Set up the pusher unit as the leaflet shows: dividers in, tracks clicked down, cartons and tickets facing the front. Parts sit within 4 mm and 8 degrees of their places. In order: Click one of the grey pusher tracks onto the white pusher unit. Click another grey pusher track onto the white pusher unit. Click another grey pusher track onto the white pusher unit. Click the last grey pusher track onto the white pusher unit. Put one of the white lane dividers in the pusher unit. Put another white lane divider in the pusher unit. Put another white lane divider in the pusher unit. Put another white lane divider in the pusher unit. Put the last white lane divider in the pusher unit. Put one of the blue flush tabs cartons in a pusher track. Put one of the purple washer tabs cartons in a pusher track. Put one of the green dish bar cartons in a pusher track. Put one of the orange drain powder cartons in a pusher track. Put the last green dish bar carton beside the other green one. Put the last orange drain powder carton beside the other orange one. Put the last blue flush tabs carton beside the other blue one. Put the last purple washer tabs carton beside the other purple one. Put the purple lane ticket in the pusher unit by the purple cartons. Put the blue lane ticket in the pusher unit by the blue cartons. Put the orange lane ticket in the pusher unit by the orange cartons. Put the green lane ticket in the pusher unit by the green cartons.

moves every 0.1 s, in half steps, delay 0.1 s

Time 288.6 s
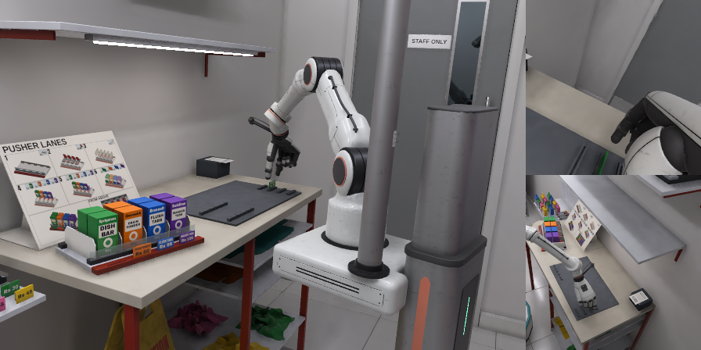C513 R517613742483598508548501588041t521524676i521609678m509562605r486558593l470556585e544510614

hold
hold
hold
R499498496
hold
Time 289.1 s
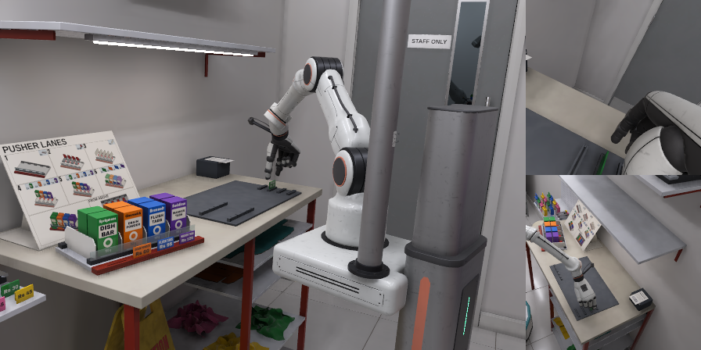C513 R516613742483598509548500588041t521524676i521609678m509562605r486558593l470556585e544510614

hold
hold
R500518498500498498500
R500536498
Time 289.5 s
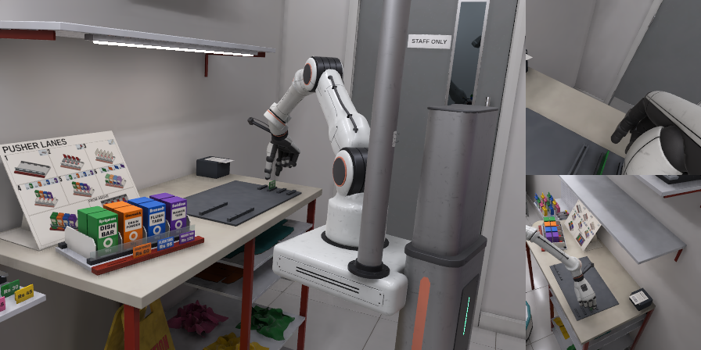C513 R516613742483598509548500588041t521524676i521609678m509562605r486558593l470556585e544510614

R500542496
R500532498
R500516498
R500502498
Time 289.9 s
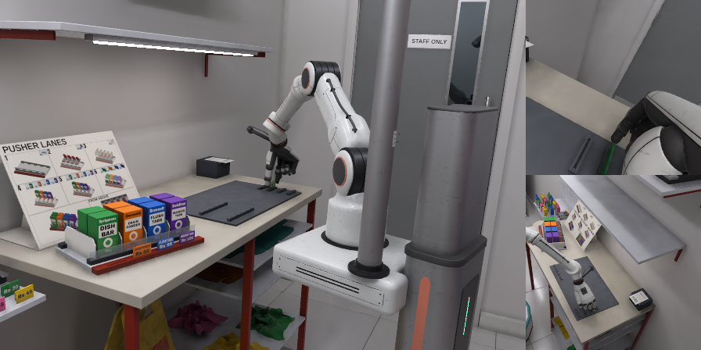C513 R516621742484598508547500588041t521524676i521609678m509562605r486558593l470556585e543513616

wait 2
Rt500503500i500497500
Rt500505500i500495500
Rt500505500i500495500
Rt500505500i500495500
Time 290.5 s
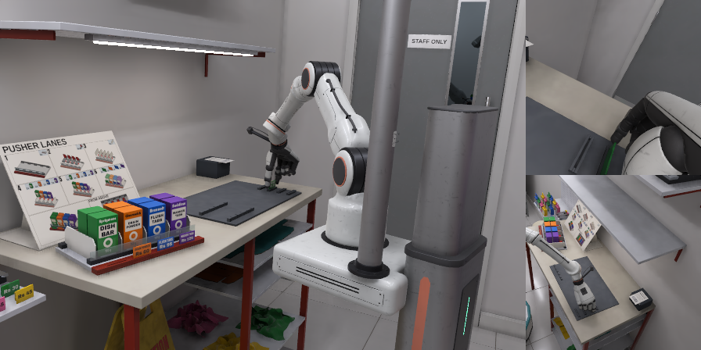C513 R516621742484598509547500588037t522526676i521607678m509562605r486558593l470556585e543513616

Rt500504500i500495500
Rt500504500i500495500
Rt500501500i500498500
Rt500506499i501493499m500500497r500500498l500500498
Rt501512498i502487497m500499495r500500496l501500496
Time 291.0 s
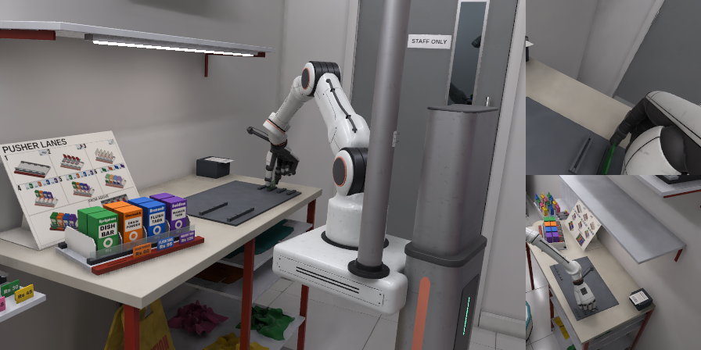C513 R516621742484598509547500588031t521530677i521603678m509562605r486558593l470556585e543513616

Rt501514498i502485497r500500496
R500496498t501515497i501485497m500500495r500500496l501501496
R500484498t501516497m500500495r500500496l501501496
R500470498r500501496
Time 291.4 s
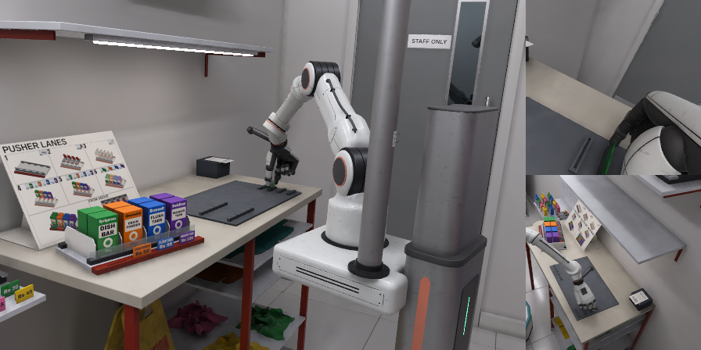C513 R516620742484598509547500588029t521531676i521601678m509561598r486558588l470557579e543513616

R500454496m500500496r500501496l500501497
R499446494m500500496r500501496l500501497
R492450481
R481460461i502485497m500501496r499501496l500501497
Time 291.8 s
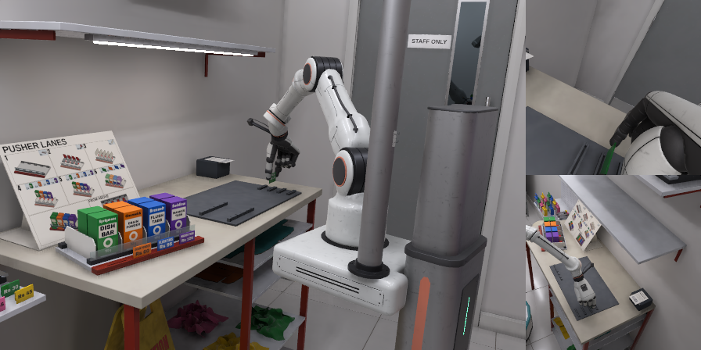C513 R516612742484598509547500588029t521531676i521601678m509561594r486558584l470558576e543510614

R464466429
R450464401502502498500
R444466386502504498500m500502498r500502498l500501499
R441472378500504498500
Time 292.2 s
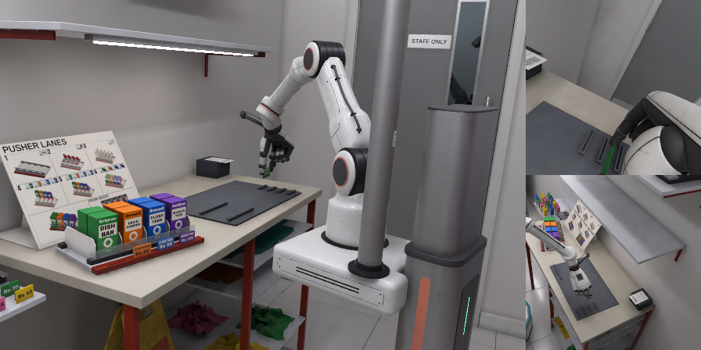C513 R508604725484598511549498587029t521531676i521601678m509562590r486559581l469559573e542499603

R441476378
R439476375498502498500
R441476378500504498500
R439478375
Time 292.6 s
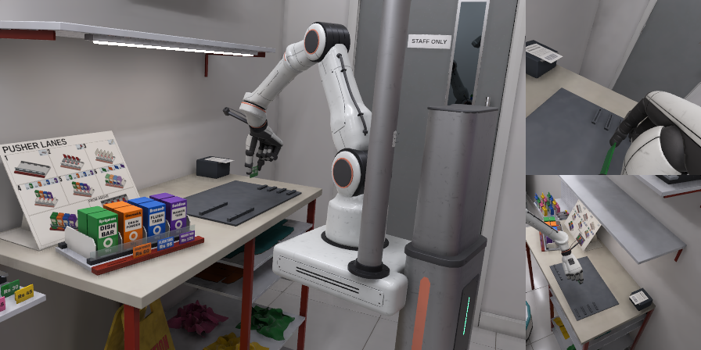C513 R494598696486598514551495586030t521531676i521601678m509564589r486561580l469559572e541487582

R441480378498502500500
R441478378498502498500
R440478380498504498500
R441480378
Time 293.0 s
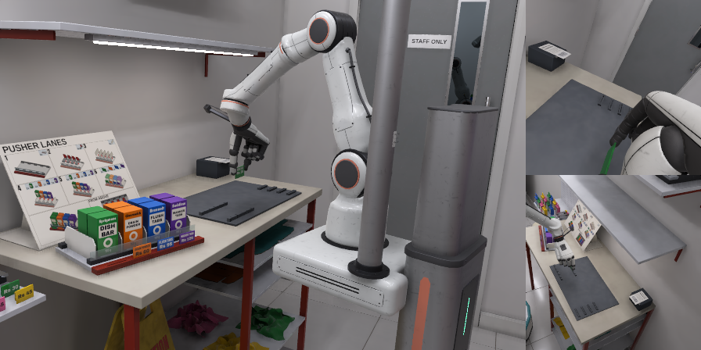C513 R482593670487598516553493584030t521531676i521601678m509564589r486561580l469559572e542482568

R439480375498502500500
R441480378498502498500
R439480377498502498500
R439480377498502500500
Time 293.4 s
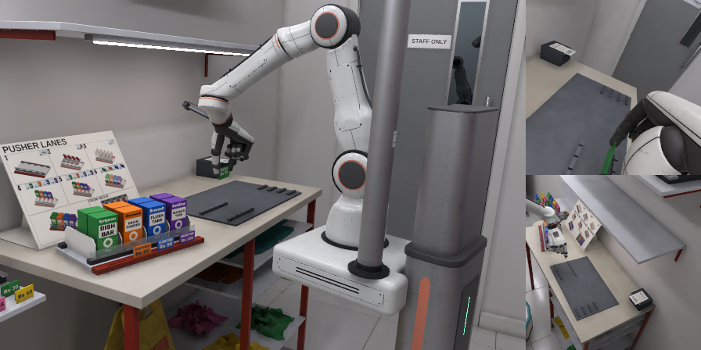C513 R471590647489598518555491583030t521531676i521601678m509564589r486561580l469559572e542480561

R439482377498504500500
R439484377
R440486380498502498500
R441486378498502498500
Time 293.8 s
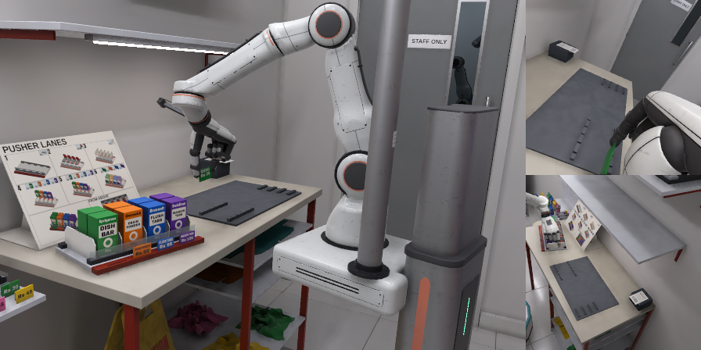C513 R458586621489597520557490581030t521531676i521601678m509564589r486561580l469559572e540480555

R440490380498504498500
R439492377
R437494375498502500500
R441496378500504500500
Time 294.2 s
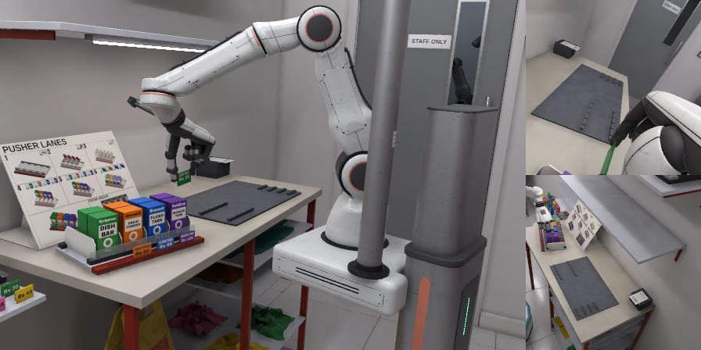C513 R445583595491597521559488580030t521531676i521601678m509564589r486561580l469559572e531483550

R441502378500504498500
R440506380498502498500
R440514382498504498500
R442524382500504500500
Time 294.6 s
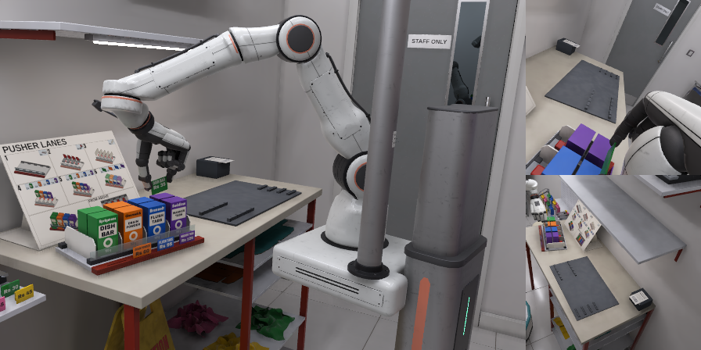C513 R431584566494597524562485577030t521531676i521601678m509564589r486561580l469559572e514492539

R442540382500504500500
R445552388500504498500
R453568406500502498500
R462584419500502500500
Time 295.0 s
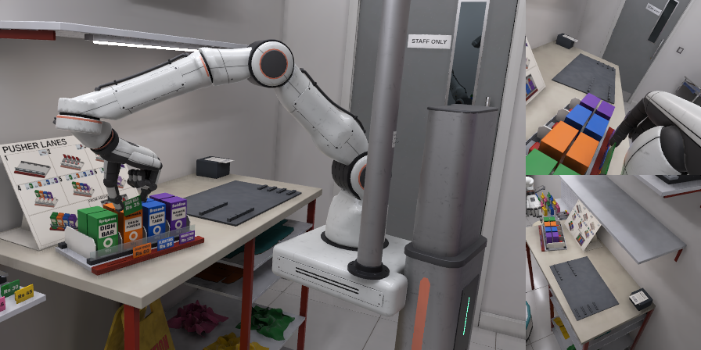C513 R421592545497597526564482575030t521531676i521601678m509564589r486561580l469559572e502504530

R473592442
R484588468498500502500
R492570485
R497542494
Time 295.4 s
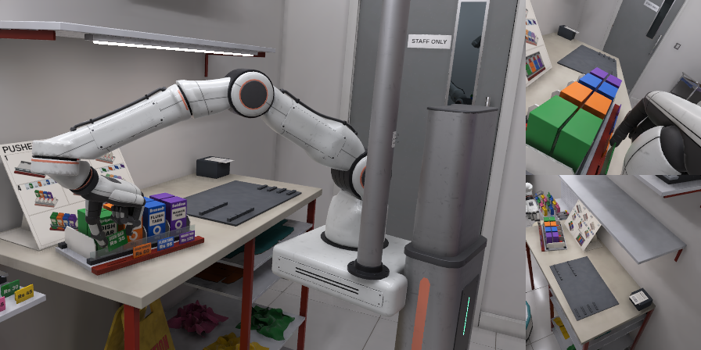C513 R416611534498596527565481573030t521531676i521601678m509564589r486561580l469559572e492520522

R500518498
hold
hold
hold
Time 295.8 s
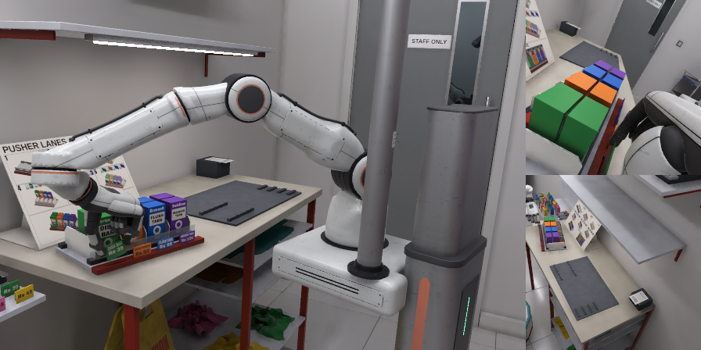C513 R416615533497597526565482574030t521531676i521601678m509564589r486561580l469559572e490522522

hold
hold
R504498502
R503498504
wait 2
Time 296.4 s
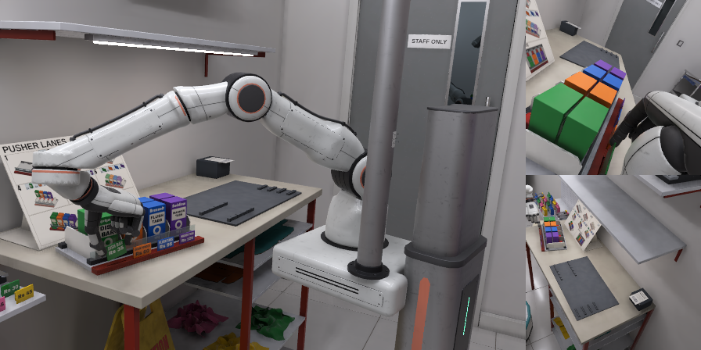C513 R416615534497597526565482574030t521531676i521601678m509564589r486561580l469559572e491522522

hold
R504508500
R504518500
R504520500
R502514500
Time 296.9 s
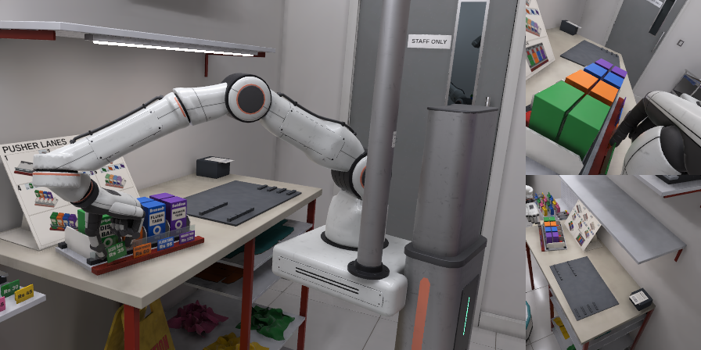C513 R416617534497597526565482574030t521531676i521601678m509564589r486561580l469559572e490523522

R500506498
R500500498500500502500
R502500500495500505500
R504502502491500507500
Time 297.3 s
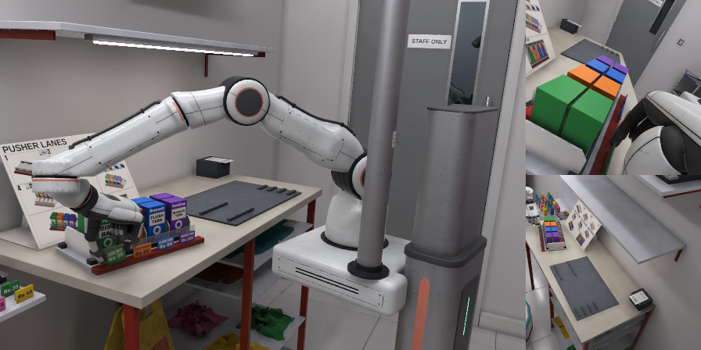C513 R415620533496597526565483574030t521531676i521601678m509564589r486561580l469559572e490523522

R505502505491500507500
R505502505493500507500
R506500503
R504498500498500502500
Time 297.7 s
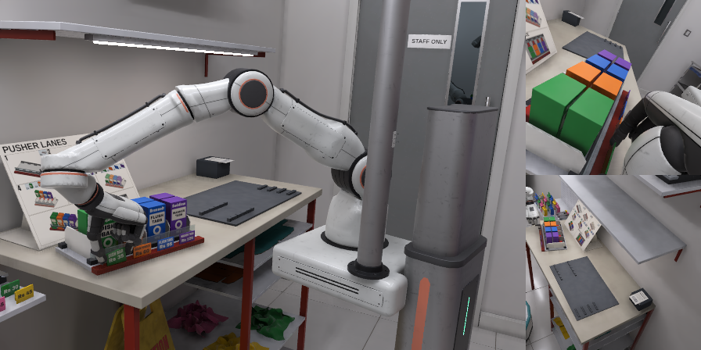C513 R416621534492598521566490575030t521532676i521601678m509564589r486561580l469559572e492519524

hold
Rt500514497
Rt500511498i502488498
Rt500504500i501496500
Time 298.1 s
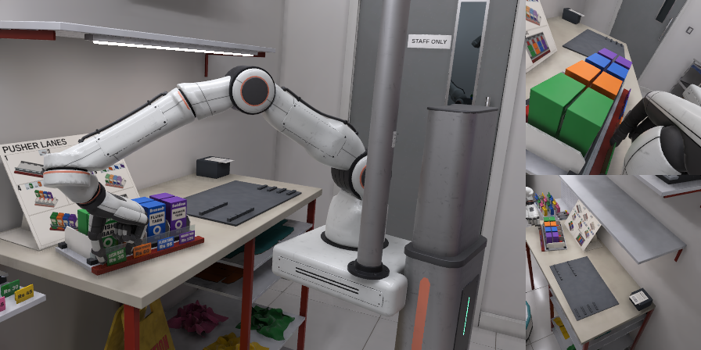C513 R416621534491598520566491575030t521532676i521601678m509564589r486561580l469559572e492518524

R502500500t500499500i500501500
R502498500t500499500
R502496500t500498500i499502500
R502494500t501498500i500502500
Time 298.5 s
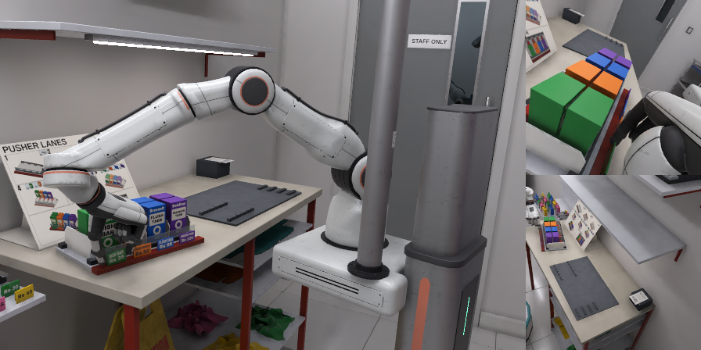C513 R416621534491598520566491575033t521530676i521603678m509564589r486561580l469559572e492518524

R502494500t500496500i500504500
R504492500m500499502r500499501l500499501
R504488502i500502500m500499507r500496504l500500504
R502480502m500499508r500497509l501497507
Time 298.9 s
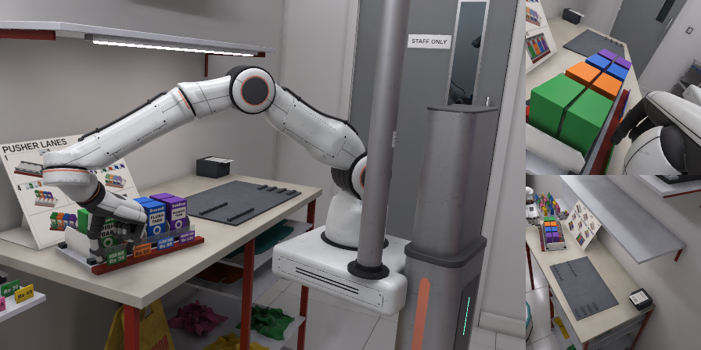C513 R416620534491598520566491575038t521527676i521607678m509564589r486560580l469559573e492518524

R502472500m500500509r500500507l501498504
R502462500m499500508r500500505l501497507
R504452499m499499507r500500503l501499506
R513442496m500499505r500500503
